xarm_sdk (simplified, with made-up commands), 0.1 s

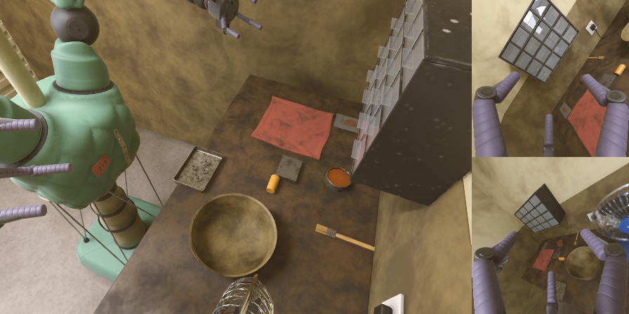R 438 -250 478, 83 55 -7, 54 -84 -12, 102. L 473 400 388, 93 -37 -7, -36 -83 -42, 102. Camera 727 -358 767, -22 58 -78, 92 38 2
right.set_servo_cartesian([437.7, -250.5, 477.8, -121.3, -82.2, -25.7])
right.set_gripper_position(850)
left.set_servo_cartesian([472.5, 400.3, 388.3, -99.6, -64.9, -103.0])
left.set_gripper_position(850)

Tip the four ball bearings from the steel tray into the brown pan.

right.set_servo_cartesian([438.0, -250.2, 477.6, -121.3, -82.2, -25.7])
left.set_servo_cartesian([473.2, 388.8, 379.6, -101.2, -64.6, -102.6])
left.set_gripper_position(517)
